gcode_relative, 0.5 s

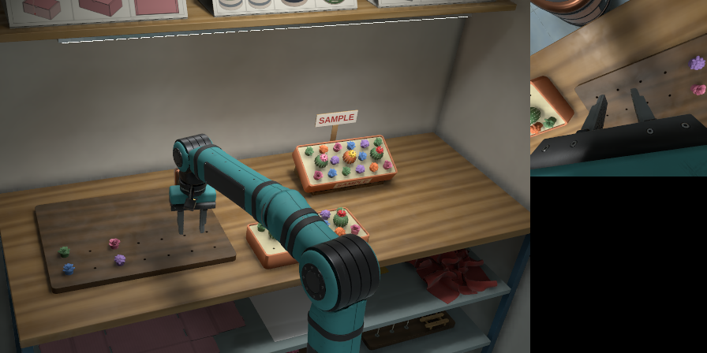R 633 211 115, 0 -1 -100, -1 100 -1, 43. Base. Camera -756 440 1190, 81 -24 -54, -22 -97 10

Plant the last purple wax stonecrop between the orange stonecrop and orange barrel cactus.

G91 G1 X-4.3 Y117.6 Z-14.9
